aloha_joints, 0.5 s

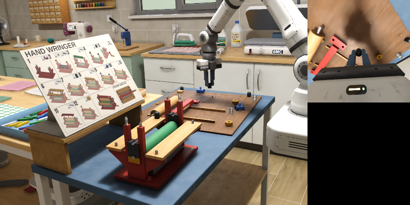R joints 19 32 105 -1 43 19, 552 -174 108, -1 -1 -100, -61 -79 1, 18. Torso joints 544. Base. Camera -148 1259 528, 56 -77 -30, -82 -57 -6
[0.336, 0.550, 1.837, -0.010, 0.757, 0.333, 0.16, 0.544, 0.000, 0.000, 0.000]

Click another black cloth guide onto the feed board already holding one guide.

[0.044, 0.445, 1.962, -0.006, 0.735, 0.351, 0.00, 0.544, 0.000, 0.000, 0.000]
